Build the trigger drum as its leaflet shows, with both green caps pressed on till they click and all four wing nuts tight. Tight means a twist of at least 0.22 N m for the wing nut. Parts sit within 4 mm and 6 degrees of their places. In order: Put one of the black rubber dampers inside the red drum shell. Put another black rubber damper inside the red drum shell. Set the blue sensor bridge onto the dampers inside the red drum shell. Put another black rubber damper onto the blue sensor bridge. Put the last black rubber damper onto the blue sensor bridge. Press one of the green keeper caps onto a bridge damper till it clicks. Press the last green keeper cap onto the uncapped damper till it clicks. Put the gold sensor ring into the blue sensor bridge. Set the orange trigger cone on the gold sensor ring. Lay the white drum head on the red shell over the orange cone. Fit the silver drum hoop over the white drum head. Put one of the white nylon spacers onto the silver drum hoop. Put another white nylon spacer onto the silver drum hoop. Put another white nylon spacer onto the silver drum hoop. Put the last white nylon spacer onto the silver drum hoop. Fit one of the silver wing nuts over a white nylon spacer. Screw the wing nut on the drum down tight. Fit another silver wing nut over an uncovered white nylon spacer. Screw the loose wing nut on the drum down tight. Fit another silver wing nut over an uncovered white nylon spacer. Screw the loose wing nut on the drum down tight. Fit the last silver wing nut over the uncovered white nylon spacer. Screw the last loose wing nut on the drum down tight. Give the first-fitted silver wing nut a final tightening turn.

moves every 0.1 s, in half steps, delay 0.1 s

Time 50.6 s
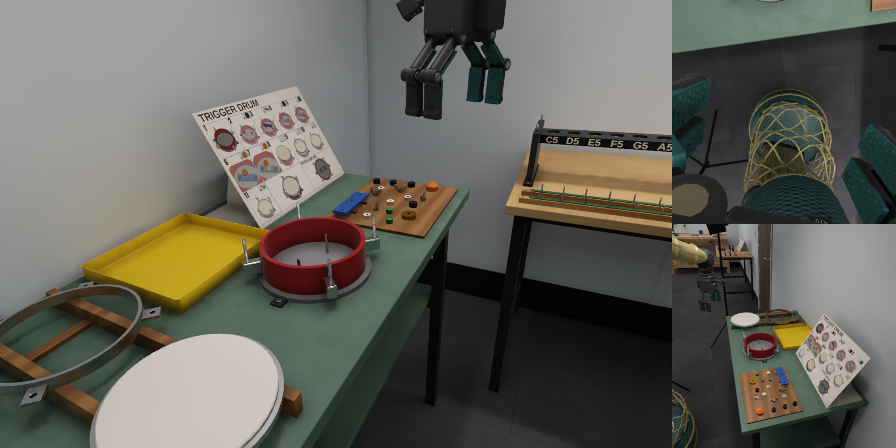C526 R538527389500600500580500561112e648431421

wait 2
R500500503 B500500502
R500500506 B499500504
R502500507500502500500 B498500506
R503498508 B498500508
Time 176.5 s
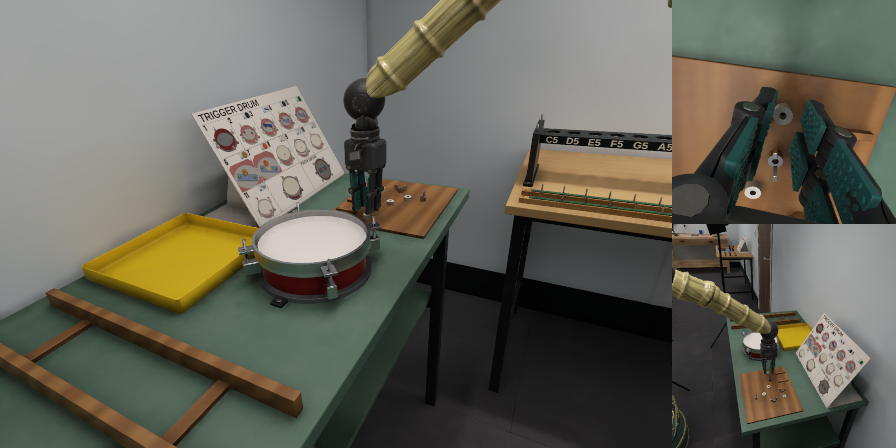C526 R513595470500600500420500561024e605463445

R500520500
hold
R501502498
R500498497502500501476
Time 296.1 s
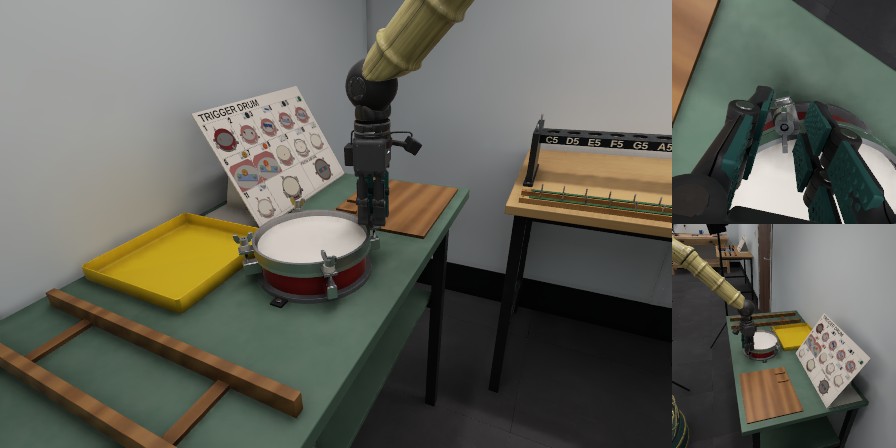C526 R513580428500600500474500403030e586444372

R501426498
R500418500e536470483
R500420500500498500538e536472486
R500436500e526480488
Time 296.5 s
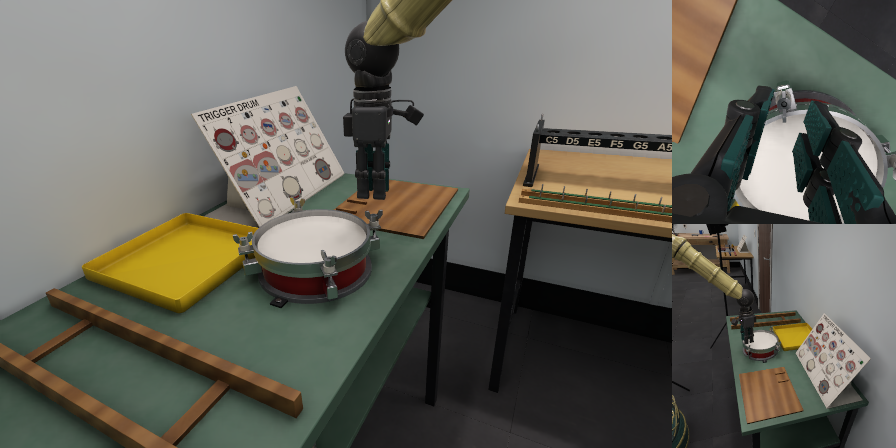C526 R514565428500600500474500403030e593438368

R498458499e515488492
R498480499e507496495
Re501500498
hold
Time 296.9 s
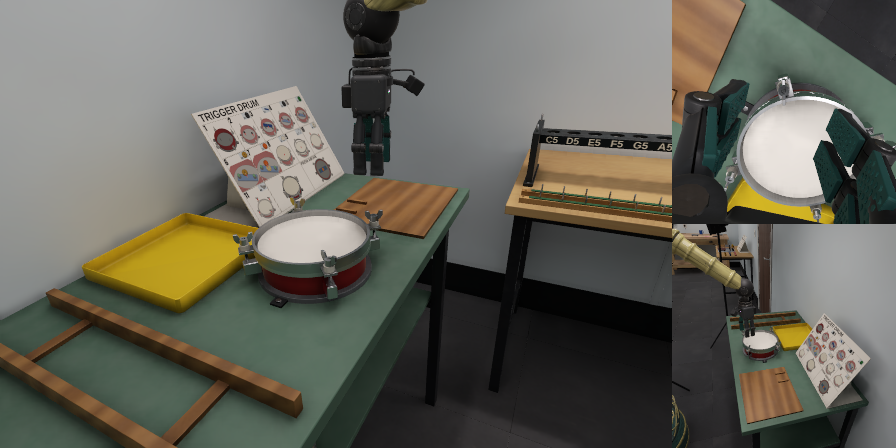C526 R513555428500600500475500403068e597435366

hold
hold
hold
hold
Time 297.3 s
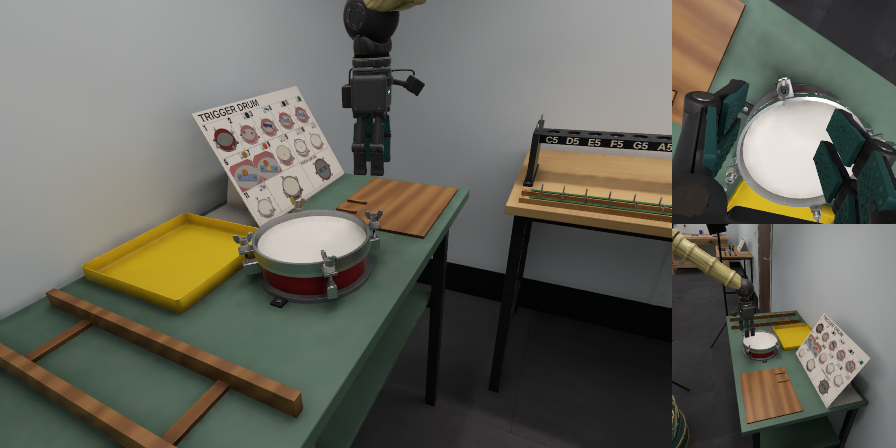C526 R513555428500600500475500403068e597435366

hold
hold
hold
hold
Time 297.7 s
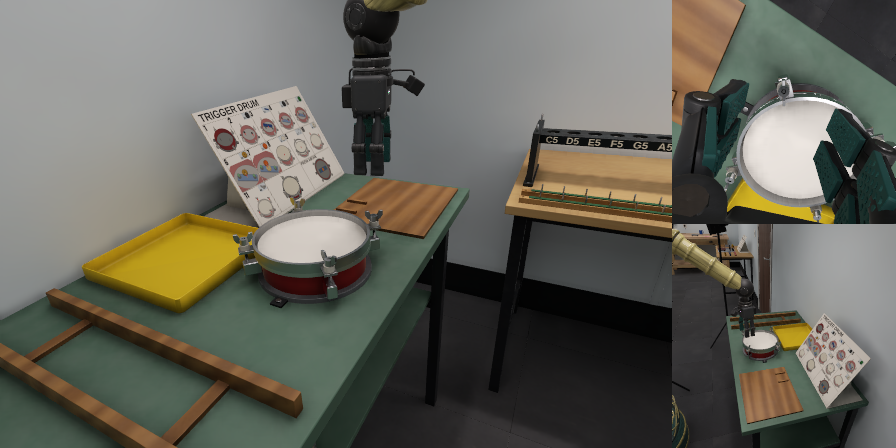C526 R513555428500600500475500403068e597435366

done
